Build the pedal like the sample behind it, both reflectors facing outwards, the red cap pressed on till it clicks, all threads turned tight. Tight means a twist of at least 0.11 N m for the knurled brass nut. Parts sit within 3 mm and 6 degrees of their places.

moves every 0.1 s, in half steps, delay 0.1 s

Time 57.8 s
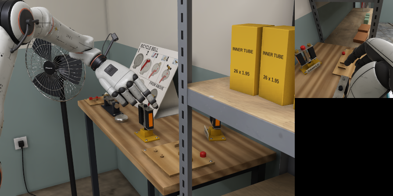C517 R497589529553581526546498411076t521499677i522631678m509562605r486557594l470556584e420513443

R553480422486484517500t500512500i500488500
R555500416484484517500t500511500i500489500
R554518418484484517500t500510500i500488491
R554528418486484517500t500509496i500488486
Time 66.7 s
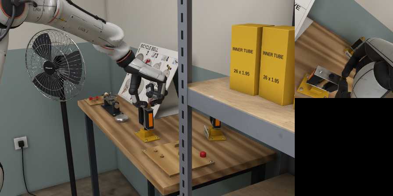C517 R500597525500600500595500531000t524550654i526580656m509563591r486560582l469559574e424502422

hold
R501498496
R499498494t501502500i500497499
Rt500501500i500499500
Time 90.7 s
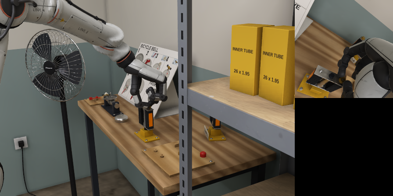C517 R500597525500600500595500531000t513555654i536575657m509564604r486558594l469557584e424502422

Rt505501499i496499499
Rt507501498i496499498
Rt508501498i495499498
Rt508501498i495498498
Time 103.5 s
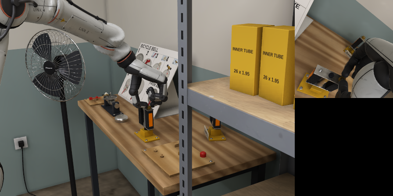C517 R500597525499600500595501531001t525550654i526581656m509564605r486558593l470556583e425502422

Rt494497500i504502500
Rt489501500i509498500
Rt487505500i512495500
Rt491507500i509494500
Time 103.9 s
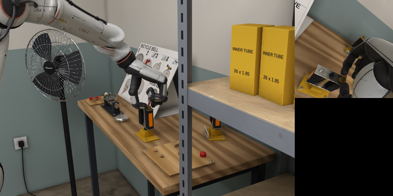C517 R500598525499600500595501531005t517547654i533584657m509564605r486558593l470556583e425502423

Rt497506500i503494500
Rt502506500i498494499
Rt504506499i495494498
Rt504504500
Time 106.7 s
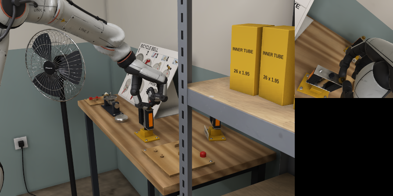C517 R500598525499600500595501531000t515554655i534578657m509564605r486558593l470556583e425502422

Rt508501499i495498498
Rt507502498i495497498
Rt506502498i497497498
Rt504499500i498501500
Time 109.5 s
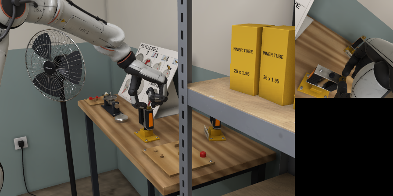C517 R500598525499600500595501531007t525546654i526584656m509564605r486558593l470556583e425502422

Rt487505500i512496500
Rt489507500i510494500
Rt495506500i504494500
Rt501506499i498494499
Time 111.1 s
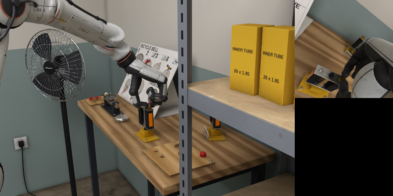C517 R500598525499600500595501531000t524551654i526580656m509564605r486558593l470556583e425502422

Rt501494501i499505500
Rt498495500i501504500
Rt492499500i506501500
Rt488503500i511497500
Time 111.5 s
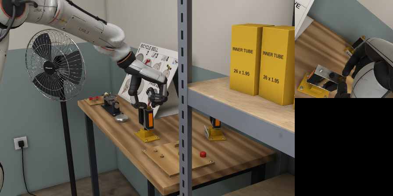C517 R500598525499600500595501531007t524545654i526584656m509564605r486558593l470556583e425502423

Rt487506500i511494500
Rt493507500i507494500
Rt499506500i501494500
Rt504506500i497494499
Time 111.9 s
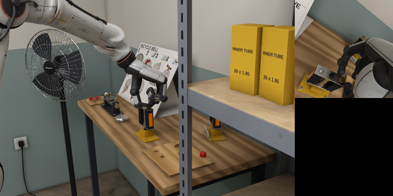C517 R500598525499600500595501531000t510552654i539578657m509564605r486558593l470556583e425502423

Rt505506499i496494498
Rt504503500i496497499
Rt504501499i497498499
Rt505500499i496499498
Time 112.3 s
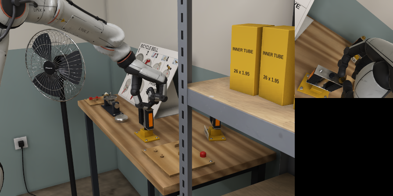C517 R500598525499600500595501531000t513555655i536576657m509564605r486558593l470556583e425502422

Rt506500499i495499498
Rt507501499i495499498
Rt508501498i495498498
Rt508502498i496498498
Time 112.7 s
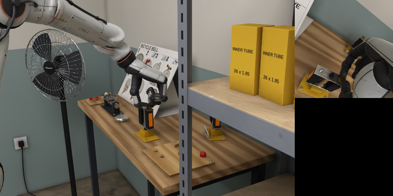C517 R500598525499600500595501531000t518552655i530579657m509564605r486558593l470556583e425502422

Rt507502498
hold
Rt503497500i499503500
Rt502495500i498506500
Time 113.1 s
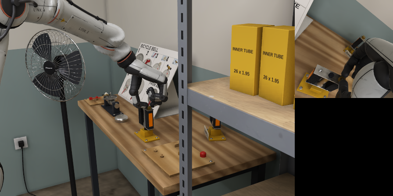C517 R500598525499600500595501531000t524551654i527579656m509564605r486558593l470556583e425502422

Rt500495500i499505500
Rt494497500i504503500
Rt489501500i510498500
Rt487505500i512495500
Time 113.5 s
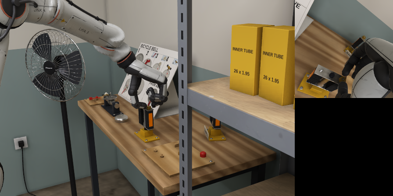C517 R500598525499600500595501531007t522546654i528585656m509564605r486558593l470556583e425502423

Rt491507500i509494500
Rt497507500i503494500
Rt502506500i497494499
Rt504506500i495494499
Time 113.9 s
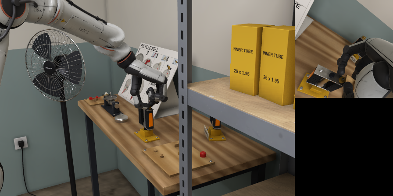C517 R500598525499600500595501531000t511553654i539578657m509564605r486558593l470556583e425502423

Rt504503500
Rt504502499i497498499
Rt505501499i497498498
Rt506500499i496499498
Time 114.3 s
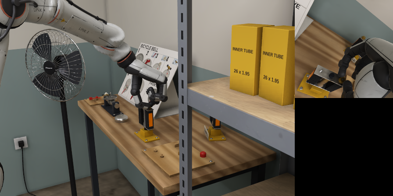C517 R500598525499600500595501531000t513555655i535576657m509564605r486558593l470556583e425502422

Rt507500499i495499498
Rt508501498i495499498
Rt508501498i495498498
Rt508502498
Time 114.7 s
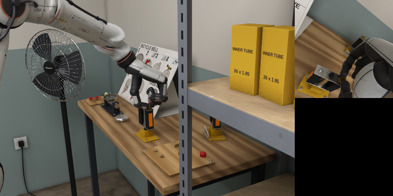C517 R500598525499600500595501531000t519552655i529579657m509564605r486558593l470556583e425502422

Ri498497499
Rt503498500i499501500
Rt502495500i499505500
Rt501494501i499506500
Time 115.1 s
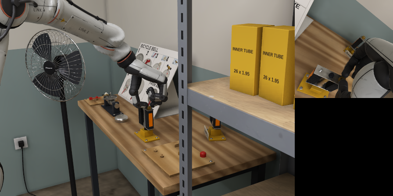C517 R500598525499600500595501531001t525549654i526581657m509564605r486558593l470556583e425502422

Rt497496500i502504500
Rt491500500i508500500
Rt487504500i512496500
Rt488506500i511494500
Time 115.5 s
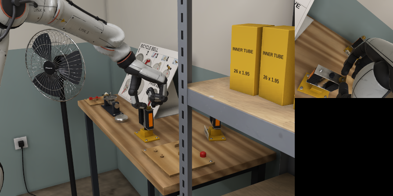C517 R500598525499600500595501531006t519546654i531584657m509564605r486558593l470556583e425502423

Rt494506500i505494500
Rt500506500i499494499
Rt504507499i496494498
Rt505505500i496495499
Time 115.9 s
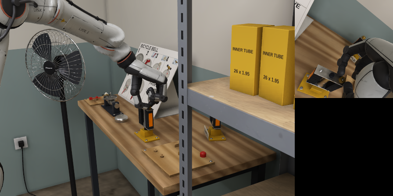C517 R500598525499600500595501531000t511554654i537577656m509564605r486558593l470556583e425502423

hold
Rt505501499i497498499
Rt505500499i496499498
Rt507500498i495499498
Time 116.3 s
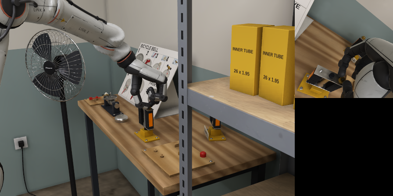C517 R500598525499600500595501531000t514555655i535577657m509564605r486558593l470556583e425502422

Rt508501498i495499498
Rt508501498i495498498
Rt507502499i495498499
Rt506503499
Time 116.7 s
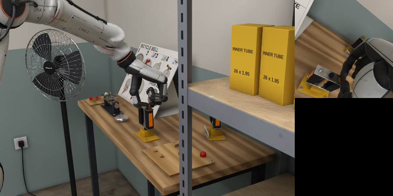C517 R500598525499600500595501531000t521551654i528579657m509564605r486558593l470556583e425502422

Rt504499500i498501500
Rt503497500i499504500
Rt502494500i499506500
Rt499495500i500505500
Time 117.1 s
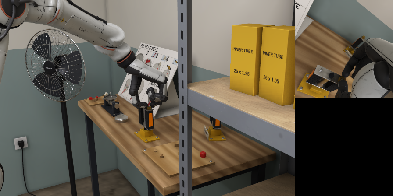C517 R500598525499600500595501531004t525548654i525583657m509564605r486558593l470556583e425502422

Rt493498500i505502500
Rt488503500i510497500
Rt487506500i512494500
Rt492507500i508494500
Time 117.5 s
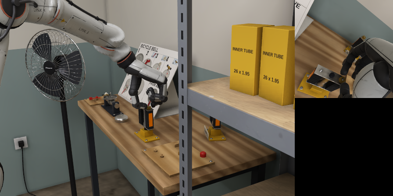C517 R500598525499600500595501531003t514548655i535582657m509564605r486558593l470556583e425502423

Rt498506500i502494500
Rt503506500i497494499
Rt505506499i496494498
Rt505503499
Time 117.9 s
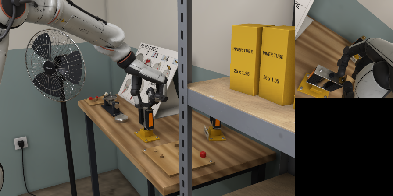C517 R500598525499600500595501531000t512555655i537576657m509564605r486558593l470556583e425502423

Ri497498499
Rt505501499i496499499
Rt506500499i495499498
Rt507500499i495499498
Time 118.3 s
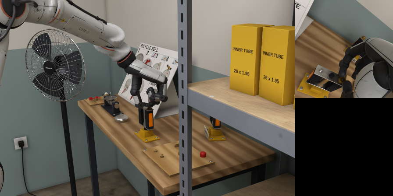C517 R500598525499600500595501531000t514554655i534577657m509564605r486558593l470556583e425502422

Rt508501498i495498498
Rt508502498i496498498
Rt507502498i497497498
Rt506503499
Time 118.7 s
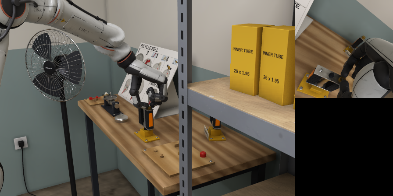C517 R500598525499600500595501531000t522551654i527580657m509564605r486558593l470556583e425502422

Rt503497500i499502500
Rt502495500i499505500
Rt500494500i499506500
Rt495496500i503504500
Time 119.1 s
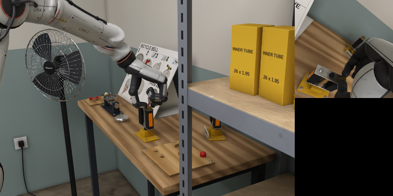C517 R500598525499600500595501531004t526548654i526583657m509564605r486558593l470556583e425502422

Rt490501500i509499500
Rt487505500i512495500
Rt489506500i510494500
Rt495506500i503494499
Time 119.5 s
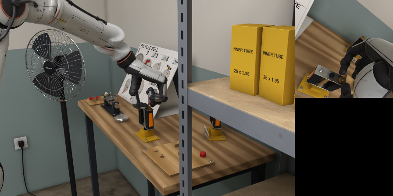C517 R500598525499600500595501531002t513549654i536582657m509564605r486558593l470556583e425502423

Rt501506500i498494499
Rt505507500i496494499
Rt505504499i496496499
Rt504502499
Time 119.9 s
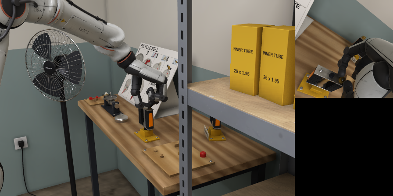C517 R500598525499600500595501531000t513556655i536576657m509564605r486558593l470556583e425502423

Rt505501499i497498499
Rt506501499i497498498
Rt507501499i496499498
Rt507501498i495499498
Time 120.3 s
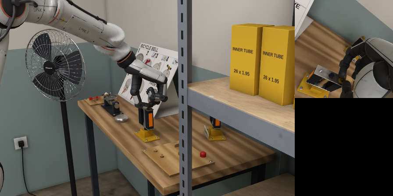C517 R500598525499600500595501531000t516553655i534578657m509564605r486558593l470556583e425502422

Rt507501498i494498498
Rt507502498
Rt507502499
Rt505499500i499502500
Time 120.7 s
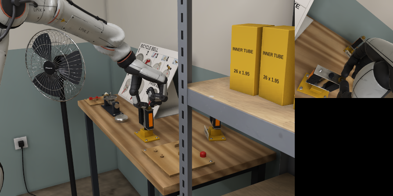C517 R500598525499600500595501531000t522551654i527579656m509564605r486558593l470556583e425502422

Rt503496500i499504500
Rt502494500i499506500
Rt498495500i501504500
Rt492499500i506501500
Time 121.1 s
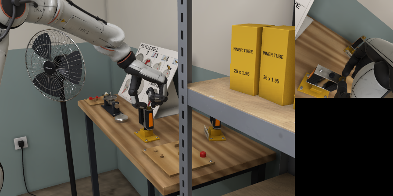C517 R500598525499600500595501531006t525546654i526584656m509564605r486558593l470556583e425502422

Rt487504500i511497500
Rt487507500i511494500
Rt493507500i507494500
Rt499506500i500494500
